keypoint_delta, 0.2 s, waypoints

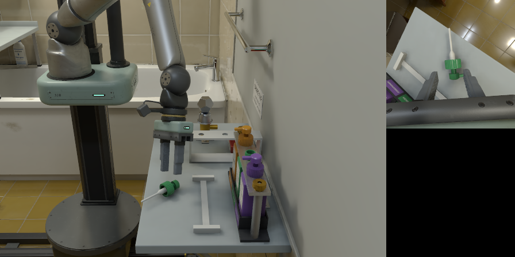R -54 504 806, -5 91 -41, -63 29 72, 46. Camera 572, 0 44 90, 100 0 0

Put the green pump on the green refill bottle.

R501506507492497495488495493
